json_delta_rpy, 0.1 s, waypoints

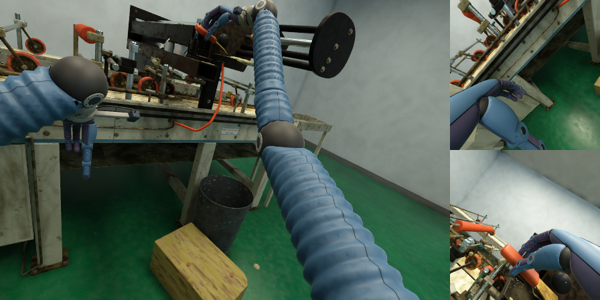R 1075 -531 1185, 58 29 -76, 77 12 63, 24, tips 17 27 146, 24 67 143, 6 66 143, -11 65 138. L 818 -109 784, 0 0 -100, -100 0 0, 116, tips 15 27 139, 23 -111 142, 6 -111 142, -11 -112 137. Head -39 2. Camera 265 -60 1091, 69 -63 -36, -57 -78 26

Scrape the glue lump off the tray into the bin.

{"right": {"position": {"x": -0.7, "y": -22.4, "z": 5.3}, "rotation": {"roll": 0.9, "pitch": -12.6, "yaw": -0.9}, "grip": 0.09, "thumb": {"thumb_x": 1.9, "thumb_y": 32.3, "thumb_z": -5.0}, "index": {"index_x": -3.1, "index_y": -24.1, "index_z": -9.4}, "middle": {"middle_x": -0.3, "middle_y": -12.7, "middle_z": -5.7}, "ring": {"ring_x": 0.5, "ring_y": -6.4, "ring_z": -2.1}}, "left": {"position": {"x": -0.3, "y": -0.7, "z": -0.2}, "rotation": {"roll": 0.0, "pitch": -0.1, "yaw": 0.0}}, "head": {"pan": 0.0, "tilt": 0.1}}
